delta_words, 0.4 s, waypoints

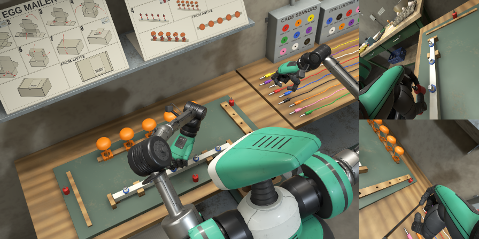R 307 1123 1236, -1 100 0, -80 -1 60, 10, tips 17 30 106, 18 65 108, 6 44 74, -10 40 66, -21 39 60. L -111 1212 963, -1 100 1, 59 0 81, 8, tips 18 -30 107, 18 -62 108, 6 -45 63, -10 -42 56, -22 -42 51. Base. Camera 1306, -6 71 70, 100 9 0

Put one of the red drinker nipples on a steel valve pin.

R right 1 close 1t500500500i501499500m500500500r500500499l500500500 L left 16 down 11 away 8 tipaway 3 tipleft 5 close 8t501492496i502509496m500500500r500500500l500500500 B500499500
